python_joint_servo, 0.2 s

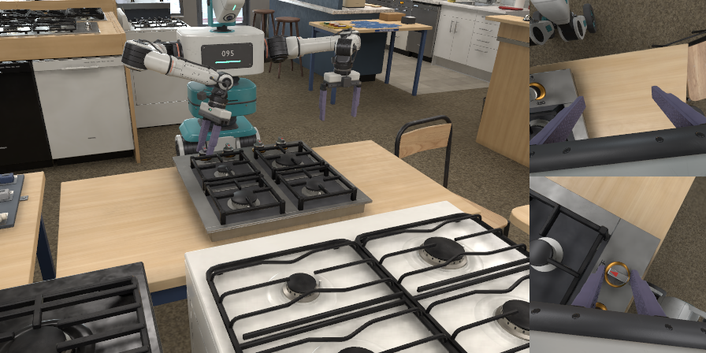R joints 104 24 -112 121 87 -89 -16, 367 -152 876, 13 -33 -94, -93 -36 0, 49. L joints 120 79 -112 117 99 -95 38, 369 379 961, -1 0 -100, -3 100 0, 128. Torso joints 335. Base. Camera 1855 -459 1529, -84 30 -45, 33 94 2
right.servo_j([1.814, 0.419, -1.957, 2.117, 1.512, -1.559, -0.275])
right.gripper.move(0.049)
left.servo_j([2.100, 1.381, -1.948, 2.039, 1.723, -1.662, 0.671])
left.gripper.move(0.128)
torso.move(0.335)
base.move(0.000, 0.000, 0.000)

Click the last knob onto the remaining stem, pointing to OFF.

right.servo_j([1.816, 0.420, -1.955, 2.117, 1.515, -1.560, -0.276])
